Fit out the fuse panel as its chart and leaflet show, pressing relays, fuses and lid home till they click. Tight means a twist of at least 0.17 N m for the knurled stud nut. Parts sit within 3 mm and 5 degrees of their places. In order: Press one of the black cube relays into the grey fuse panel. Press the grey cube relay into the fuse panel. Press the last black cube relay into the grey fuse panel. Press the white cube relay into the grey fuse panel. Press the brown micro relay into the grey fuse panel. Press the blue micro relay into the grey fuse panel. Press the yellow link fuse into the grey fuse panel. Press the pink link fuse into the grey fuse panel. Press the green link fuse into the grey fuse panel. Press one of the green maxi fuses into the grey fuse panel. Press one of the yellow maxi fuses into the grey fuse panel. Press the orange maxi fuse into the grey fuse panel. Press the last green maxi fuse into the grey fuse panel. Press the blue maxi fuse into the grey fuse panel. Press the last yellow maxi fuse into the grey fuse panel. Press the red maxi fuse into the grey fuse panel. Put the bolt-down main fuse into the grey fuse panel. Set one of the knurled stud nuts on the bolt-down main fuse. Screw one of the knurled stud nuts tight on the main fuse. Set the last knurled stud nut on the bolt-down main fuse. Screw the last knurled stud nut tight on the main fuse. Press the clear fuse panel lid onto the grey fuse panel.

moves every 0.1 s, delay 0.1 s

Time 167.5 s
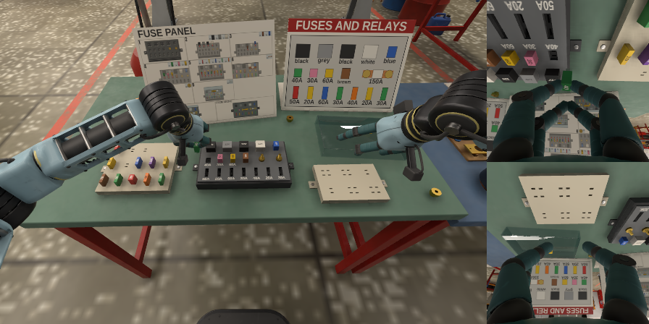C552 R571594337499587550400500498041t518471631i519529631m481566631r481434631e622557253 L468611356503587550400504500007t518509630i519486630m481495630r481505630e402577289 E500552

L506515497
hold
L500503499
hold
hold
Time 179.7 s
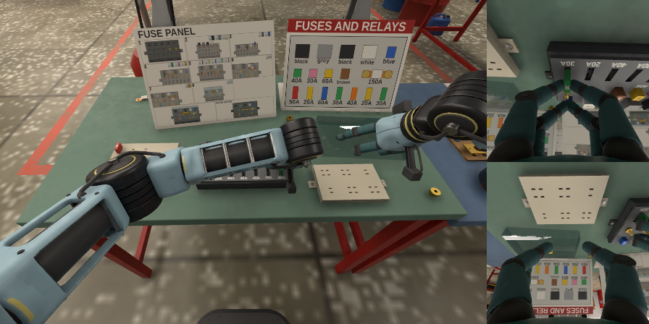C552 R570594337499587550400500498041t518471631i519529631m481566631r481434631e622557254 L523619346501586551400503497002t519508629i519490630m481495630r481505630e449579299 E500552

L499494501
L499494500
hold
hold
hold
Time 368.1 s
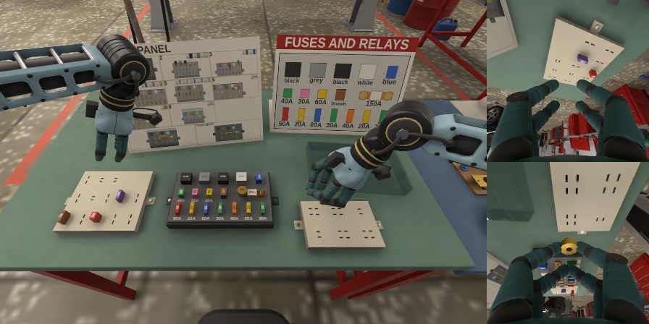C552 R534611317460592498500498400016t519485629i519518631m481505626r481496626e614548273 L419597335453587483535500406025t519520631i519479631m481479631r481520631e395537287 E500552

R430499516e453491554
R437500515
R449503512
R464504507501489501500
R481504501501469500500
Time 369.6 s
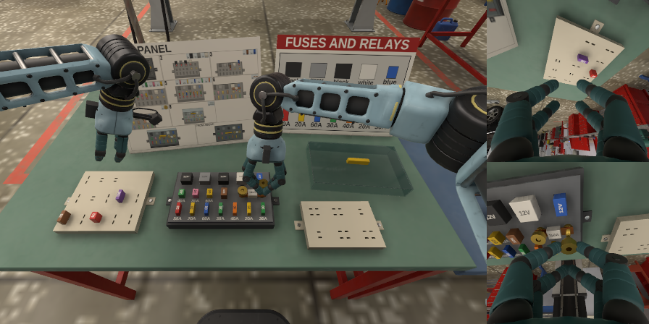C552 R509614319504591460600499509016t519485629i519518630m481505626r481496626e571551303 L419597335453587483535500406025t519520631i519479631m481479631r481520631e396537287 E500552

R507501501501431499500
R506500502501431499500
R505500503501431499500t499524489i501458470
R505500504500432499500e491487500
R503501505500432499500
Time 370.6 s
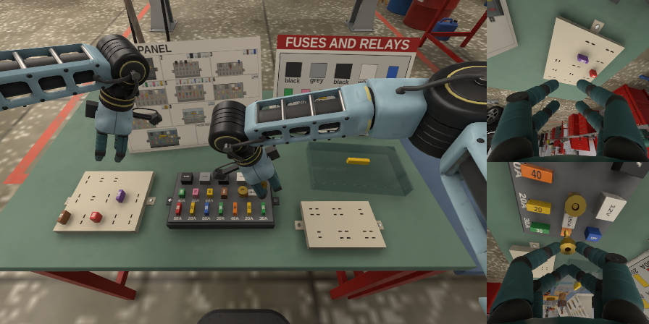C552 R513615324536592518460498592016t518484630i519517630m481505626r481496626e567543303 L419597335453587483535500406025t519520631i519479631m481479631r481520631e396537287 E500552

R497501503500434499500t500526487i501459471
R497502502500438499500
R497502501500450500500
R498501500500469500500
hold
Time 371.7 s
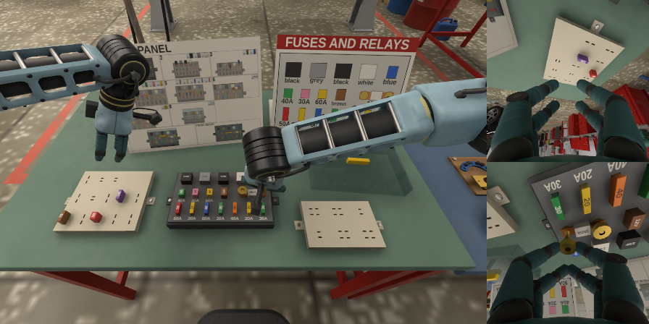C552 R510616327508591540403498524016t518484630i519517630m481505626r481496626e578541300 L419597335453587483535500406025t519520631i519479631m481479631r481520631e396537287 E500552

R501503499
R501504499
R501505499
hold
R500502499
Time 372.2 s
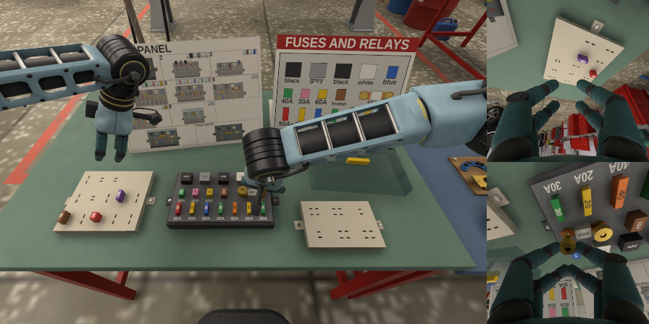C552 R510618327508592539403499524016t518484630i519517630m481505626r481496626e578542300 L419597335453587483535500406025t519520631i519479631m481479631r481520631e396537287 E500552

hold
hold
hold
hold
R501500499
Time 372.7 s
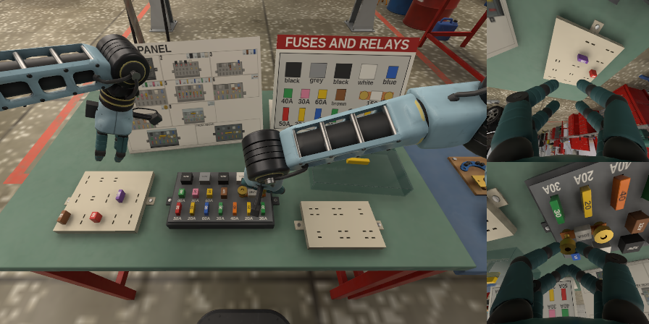C552 R510618327508592539403499524016t518484630i519517630m481505626r481496626e578542300 L419597335453587483535500406025t519520631i519479631m481479631r481520631e396537287 E500552

R502500499
hold
hold
hold
R501501499500500499500
R501503499
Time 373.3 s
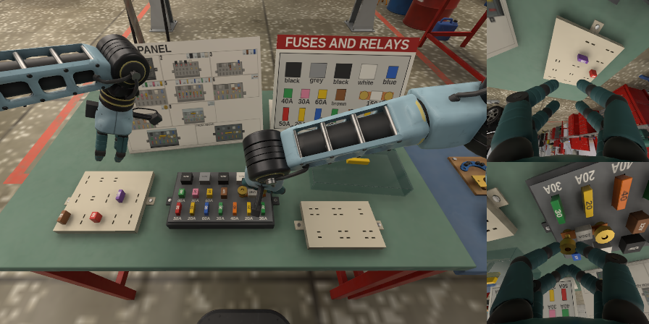C552 R511618327508592539403499524016t518484630i519517630m481505626r481496626e578542300 L419597335453587483535500406025t519520631i519479631m481479631r481520631e396537287 E500552

R501505499
R501505499500504499500
R503503498500522500500
R505502497500544500500
R506502495500561500500
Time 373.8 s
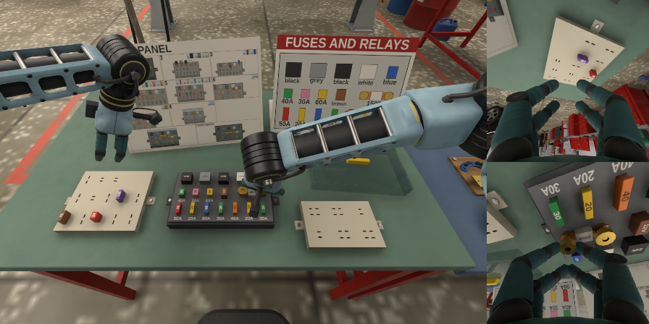C552 R511619327513592537406500535016t518484630i519517630m481505626r481496626e575543302 L419597335453587483535500406025t519520631i519479631m481479631r481520631e396537287 E500552

R506502494500569500500
R505501493500572499500
R504501492500573500500
R502501492500573499500
R501501492500573500500
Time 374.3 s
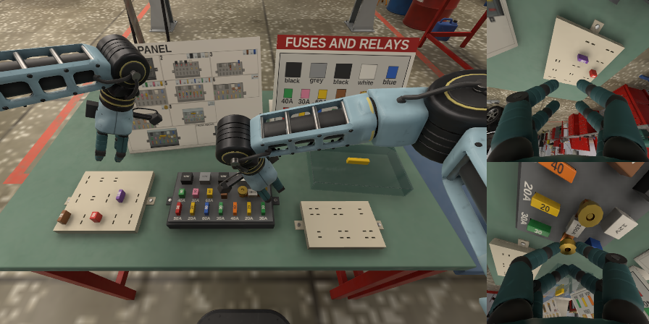C552 R513619324538592511472500596016t518484630i519516630m481505626r481496626e565549304 L419597335453587483535500406025t519520631i519479631m481479631r481520631e396537287 E500552

R499501492500573499500
R498501493500573500500e500511501
R497501493500573500500
R496500494500573500500
R495500496500573500500
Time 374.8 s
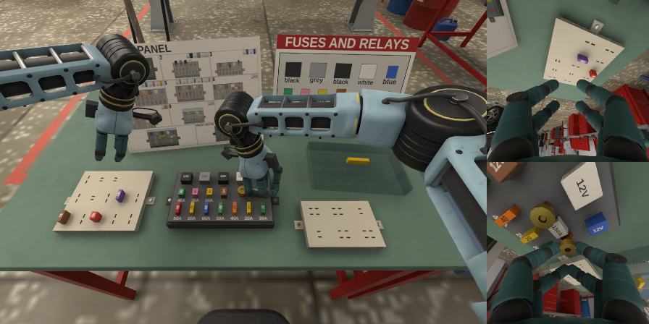C552 R512619320530592474565500576016t518484630i519516630m481505626r481496626e565553304 L419597335453587483535500406025t519520631i519479631m481479631r481520631e396537287 E500552

R494500497500574500500
R493500499500574500500
R492500502500574500500
R493500503499574501500
R494500504499574501500
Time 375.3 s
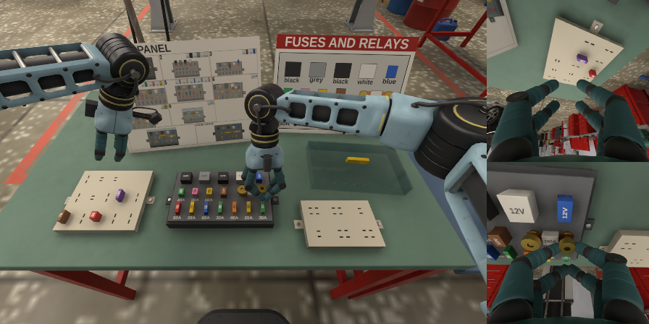C552 R509619319495592461599500487016t517484630i519516630m481505626r481496626e578556301 L419597335453587483535500406025t519520631i519479631m481479631r481520631e396537288 E500552

R495500506500574501500e542497482
R497500507500574501500e539493481
R498500508500574501500e534489482
R500499508499574501500i499460472
R502499508499573502500
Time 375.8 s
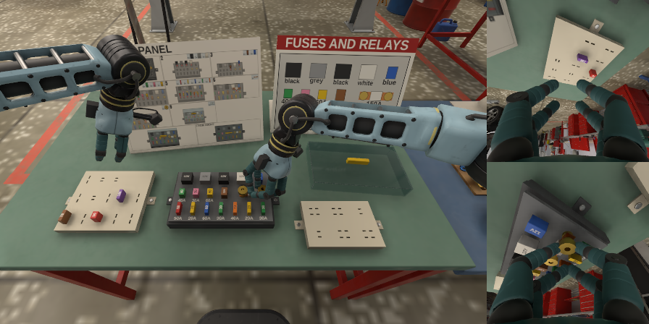C552 R506620322465592484542500409016t517484630i519516630m481505626r481496626e593554295 L419597336453587483535500406025t519520631i519479631m481479631r481520631e396537288 E500552

R503499508500573502500
R505499507500573501500
R506499506500573501500
R508499505500573501500i499460471
R508499503501569501500i499460471
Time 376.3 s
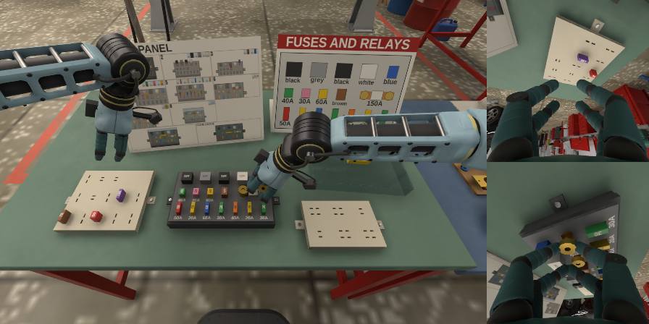C552 R506619325467592521446500416016t518484630i519516630m481505626r481496626e596550292 L419597335453587483535500406025t519520631i519479631m481479631r481520631e396537287 E500552

R507499501501551501500i499460471e485501510
R506499500501530501500i498460472e488498507
Rt501527486i498460472e495499503
Ri498460472
Ri498460472
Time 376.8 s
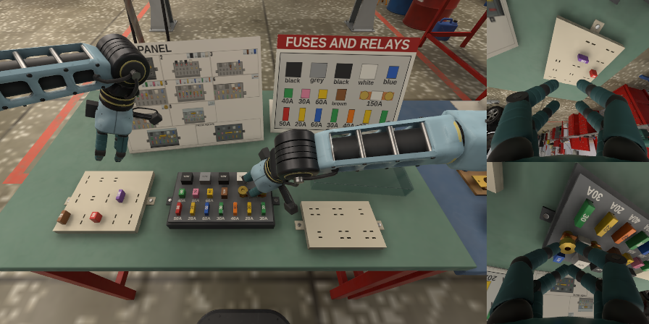C552 R508619326482592536410499456016t518484630i519516630m481505626r481496626e592550295 L419597335453587483535500406025t519520631i519479631m481479631r481520631e396537287 E500552

Ri498460472
R503500498t500514494i499477489m500486492r500514492
Rt499500500i500499500m500501500r500501500
Rt500498500i500502500m500502500r500498500
Rt500496500i500504500m500504500r500496500
Rt501496500i500503500m500503500r500496500
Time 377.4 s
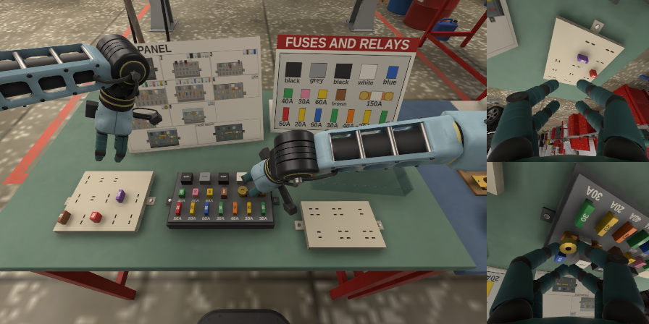C552 R508619326482592536410499457022t518481630i519520630m481508626r481493626e592550295 L419597335453587483535500406025t519520631i519479631m481479631r481520631e396537287 E500552

Rt500497500
Ri500502500r500498500
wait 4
R500499499
R499498498500488500500i500501500
R498498497500467499500
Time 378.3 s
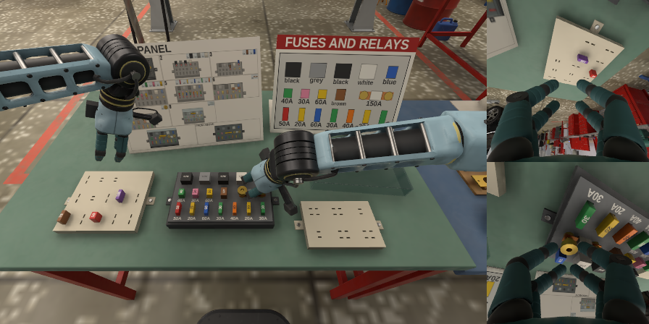C552 R508619326482592536410500456027t518479630i519522630m481511627r481490626e592550295 L419597335453587483535500406025t519520631i519479631m481479631r481520631e396537287 E500552

R497497496500447499500i500500501m500506502r500493502
R496498495500434499500t501499500i500500501m500509503r500490503e513496491
R497498495500430500500t501498501m500510504r500489504e507500495 Le501499500
R497498494500428500500i500501501m500508503r500492503
R498499494500428500500r500495502
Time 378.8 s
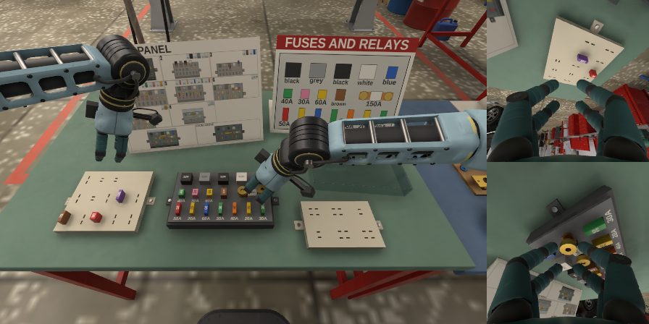C552 R506619324465593514464500407029t519477631i519523631m481519630r481481630e596550292 L419597335453587483535500406025t519520631i519479631m481479631r481520631e395537287 E500552

R499499493500427500500i500501500m500503501r500497501
R500499492501427500500
R501499491501426500500
R503499492501427499500m500501500
R504499493501427499500
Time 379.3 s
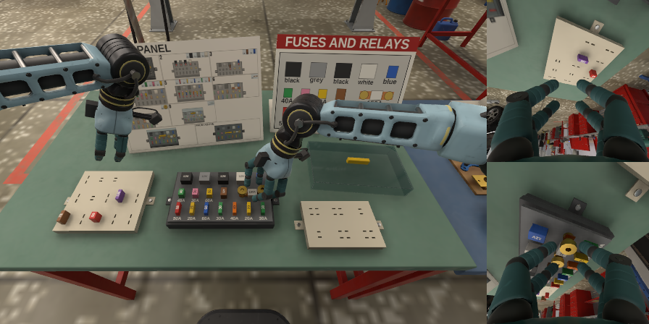C552 R507619321473593476566500425031t519476631i519524631m481523631r481477631e588554297 L419597335453587483535500406025t519520631i519479631m481479631r481520631e396536287 E500552

R505499494501427499500
R507500495501427500500e463497514
R507500496501427500500
R508500498502427500500
R508499500502427500500
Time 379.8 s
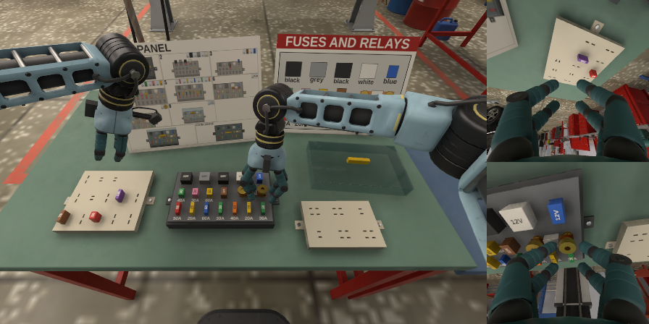C552 R510618319502593464600500506031t519476631i519524631m481523631r481477631e574553302 L419597335453587483535500406025t519520631i519479631m481479631r481520631e396536287 E500552

R508499502502427500500
R507499504502428500500
R506500504501428500500
R505500505501428500500
R504499506501427500500e498488500
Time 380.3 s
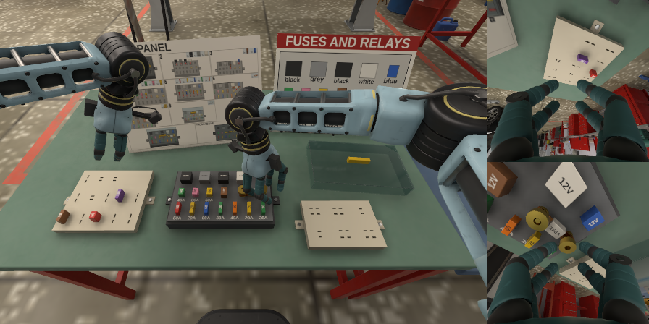C552 R513618321529594483549500587031t519476631i519524631m481524631r481477631e567550303 L419596335453587483535500406025t519520631i519479631m481479631r481520631e396536287 E500552

R502499507501427501500e503486499
R501499506500427501500
R499500506500428501500
R498500506499428500500
R496500506499428500500
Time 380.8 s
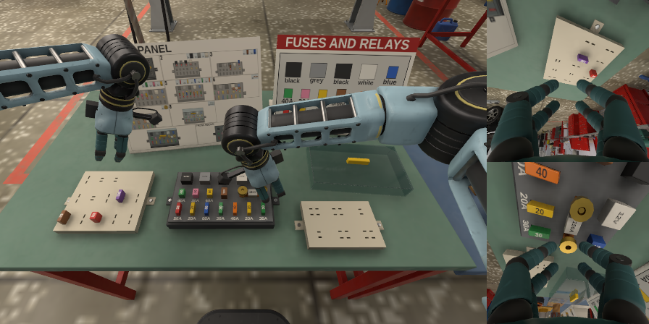C552 R513619324528595515453500588031t519476631i519524631m481523631r481477631e572546303 L419597335453587483535500406025t519520631i519479631m481479631r481520631e396536287 E500552

R495501505499428500500
R495500503499440500500
R497500501500461500500
R499500499500481500500
hold
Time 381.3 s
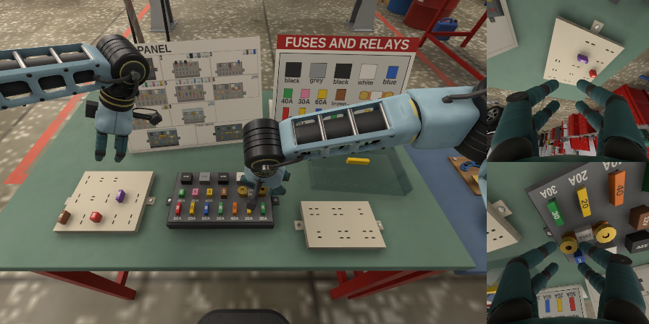C552 R511619327509595530404500527031t519476631i519524631m481523631r481477631e579544300 L419597335453587483535500406025t519520631i519479631m481479631r481520631e396536287 E500552

R500500499
hold
hold
Rt500505500i500495501m500494500r500506500
Ri500490500m500490500r500510500
Rt500506500i500490500m500495500r500505500
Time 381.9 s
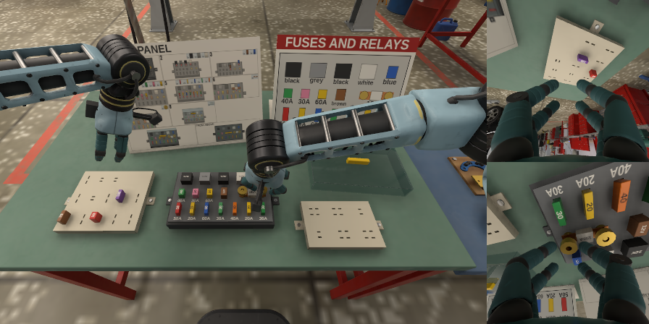C552 R511619327508595530403500524027t519479631i519522631m481521631r481479631e579544300 L419597335453587483535500406025t519520631i519479631m481479631r481520631e396536287 E500552

Rt500506500i500494500m500495500r500505500
Rt500506500i500500499m500496500r500503500
Rt500511496i500483493m500484494r500516494
Rt500520489i500466482m500470483r500530483
Rt500522487i500462478m500469480r500531480
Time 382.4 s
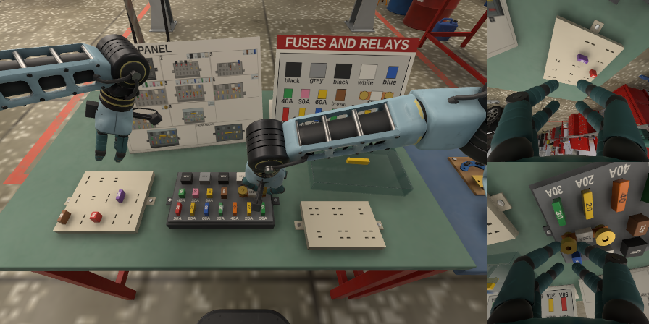C552 R511619327507595530403500524018t519485631i519519631m481508629r481492629e579545300 L419597335453587483535500406025t519520631i519479631m481479631r481520631e396536287 E500552

R501500499500503500500t500516492i500470485m500484490r500516490
R503500498500522500500t500515494i500472487m500486492r500514492
R505500496500544500500t500511496i500478491m500491496r500509496
R506500495500561500500m500491495r500509495
R506500494500569500500t500515493i500473487m500486492r500514492
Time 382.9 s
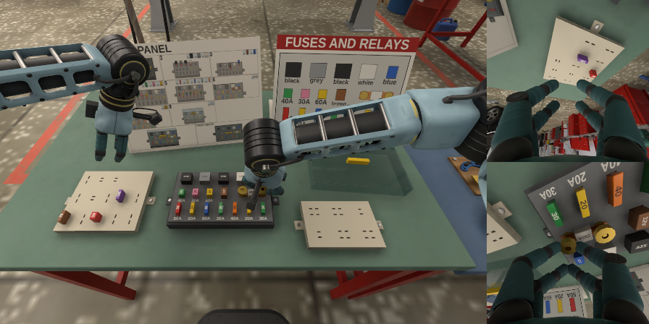C552 R512620326515595527413500549017t519484630i519517631m481506628r481494628e575546302 L419597335453587483535500406025t519520631i519479631m481479631r481520631e396536287 E500552

R506500492500571500500t500518492i500469484m500482489r500518489
R504500491500572500500t500521490i500466481m500479486r500522486
R502499491500572500500t500524488i500463477m500475483r500525483
R501499491500572499500t500526486i500460473m500472479r500528479e491510502
R499499491500572500500t500527485i500458472m500471478r500529478e496509501
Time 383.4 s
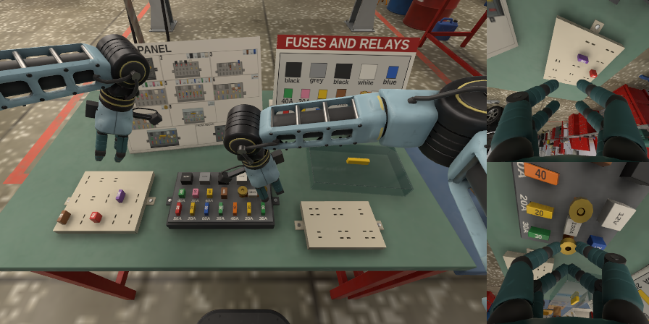C552 R513620323530595502492500600016t519484630i519517631m481505627r481495627e569550303 L419597335453587483535500406025t519520631i519479631m481479631r481520631e396536287 E500552

R498499491500573500500e501508501
R496499492500573500500e506508499
R495499493500573500500e511508498
R494499495500572500500e515506497
R493499496500572500500
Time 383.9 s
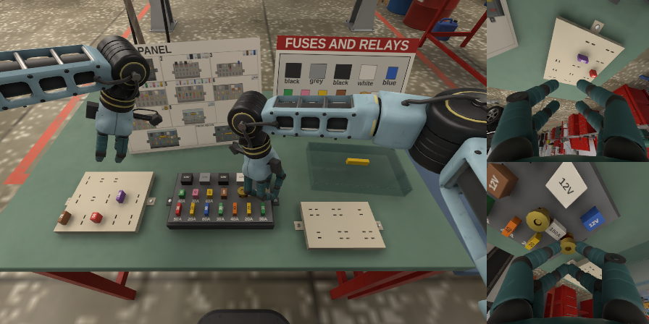C552 R511620319516595474585500552016t518484630i519517631m481505627r481495627e572553303 L419597335453587483535500406025t519520631i519479631m481479631r481520631e396536287 E500552

R493499498500572500500
R492499500500573501500
R493499502500573501500
R493499503500573501500
R494499504500572501500
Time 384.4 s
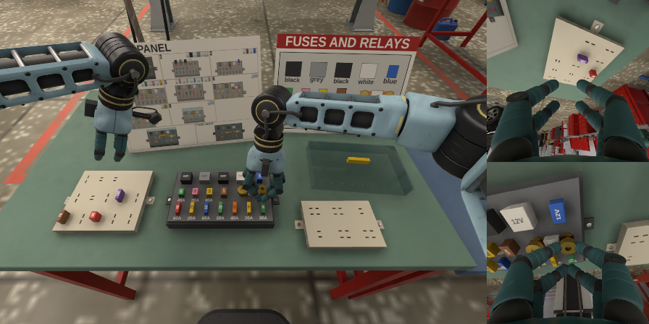C552 R508619319490595472594500466016t518484630i519517631m481505627r481495627e582554300 L419597335453587483535500406025t519520631i519479631m481479631r481520631e396536287 E500552

R495499506500572501500
R497499507500572501500e524492488
R498499507500573501500e521489489
R500499508500573501500e516488491
R501499508500572501500e508488495
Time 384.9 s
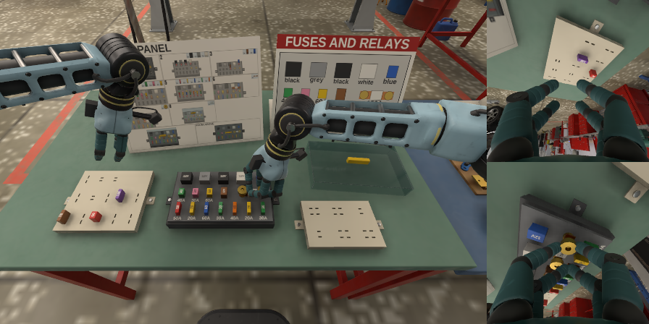C552 R505620322471595493522500403016t518485630i519517631m481505627r481495627e591551295 L419597335453587483535500406025t519520631i519479631m481479631r481520631e396536287 E500552

R503499507500572501500
R504499507500572501500
R506499506501572501500
R506499505501569501500
R505499503501551501500t500526486i500458471
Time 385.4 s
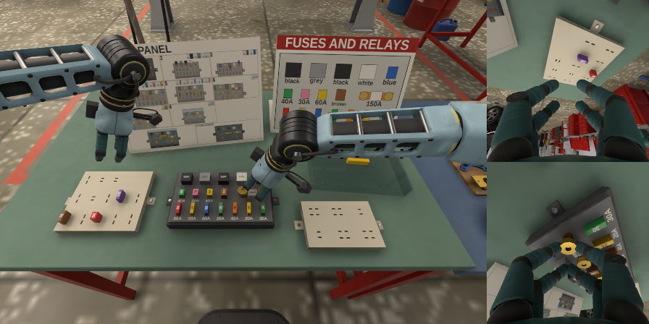C552 R507620326478595521431500428016t519485630i519517631m481505627r481495627e590549296 L419598335453587483535500406025t519520631i519479631m481479631r481520631e396536287 E500552

hold
hold
hold
hold
hold
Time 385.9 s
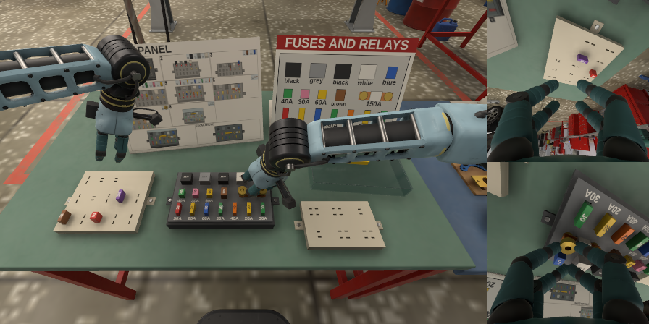C552 R508620327485595527410499456016t518484630i519516631m481505627r481495627e589549297 L419598335453587483535500406025t519520631i519479631m481479631r481520631e396536287 E500552

Rt500514494i500476489m500484490r500516490
Rt499500500i500500499m500501500r500501500
Rt500498500i500502500m500502500r500498500
R501500500500500499500t500496500i500504500m500504500r500496500
Rt500493500i500506500m500510501r500489501
Ri500507500m500512502r500487502
Rt500497501i500507501m500512503r500488503
